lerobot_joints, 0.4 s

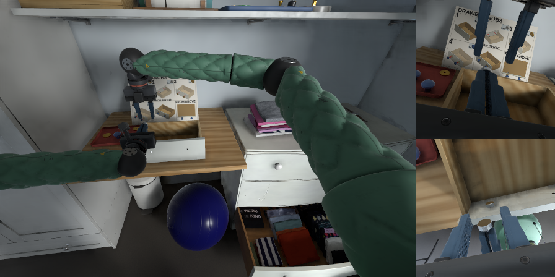R joints 100 20 -91 88 -81 92 77, 813 62 213, 0 0 -100, -15 -99 0, 40. L joints 89 44 -103 130 -11 -79 -80, 766 77 184, 99 -13 -2, -13 -99 0, 4. Torso joints 606. Base. Camera 150 -22 534, 78 -22 -58, -27 -96 0
{"right_j1.pos": 100.1, "right_j2.pos": 19.7, "right_j3.pos": -90.9, "right_j4.pos": 88.2, "right_j5.pos": -81.1, "right_j6.pos": 92.4, "right_j7.pos": 77.4, "right_grip.pos": 37, "left_j1.pos": 88.7, "left_j2.pos": 43.8, "left_j3.pos": -103.4, "left_j4.pos": 129.6, "left_j5.pos": -11.4, "left_j6.pos": -79.2, "left_j7.pos": -79.5, "left_grip.pos": 4, "t1.pos": 605.6, "forward.pos": 0.0, "left.pos": 0.0, "turn_left.pos": 0.0}

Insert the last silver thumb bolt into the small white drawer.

{"right_j1.pos": 100.2, "right_j2.pos": 19.7, "right_j3.pos": -90.8, "right_j4.pos": 88.2, "right_j5.pos": -81.1, "right_j6.pos": 92.5, "right_j7.pos": 77.5, "right_grip.pos": 37, "left_j1.pos": 87.5, "left_j2.pos": 42.6, "left_j3.pos": -103.5, "left_j4.pos": 127.2, "left_j5.pos": -13.7, "left_j6.pos": -77.6, "left_j7.pos": -78.6, "left_grip.pos": 0, "t1.pos": 604.4, "forward.pos": 0.0, "left.pos": 0.0, "turn_left.pos": 0.0}
